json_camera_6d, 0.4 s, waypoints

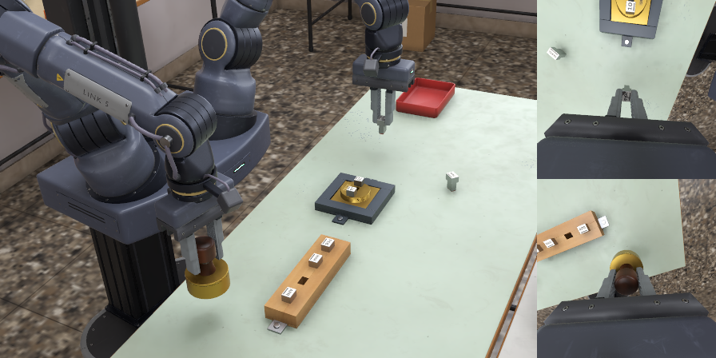R -95 116 1057, 7 84 54, -70 43 -57, 35. L 229 -124 1427, 7 84 53, -88 -20 43, 15. Base. Camera 782, -7 -84 -54
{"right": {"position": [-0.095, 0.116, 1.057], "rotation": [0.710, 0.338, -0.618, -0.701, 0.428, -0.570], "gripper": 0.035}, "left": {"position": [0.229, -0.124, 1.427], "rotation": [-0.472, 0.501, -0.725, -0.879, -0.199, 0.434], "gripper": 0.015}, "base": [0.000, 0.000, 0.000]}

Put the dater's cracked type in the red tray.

{"right": {"position": [-0.095, 0.116, 1.057], "rotation": [0.710, 0.337, -0.618, -0.701, 0.428, -0.571], "gripper": 0.025}, "left": {"position": [0.299, -0.204, 1.542], "rotation": [-0.471, 0.505, -0.723, -0.879, -0.199, 0.434], "gripper": 0.000}, "base": [0.000, 0.000, 0.000]}
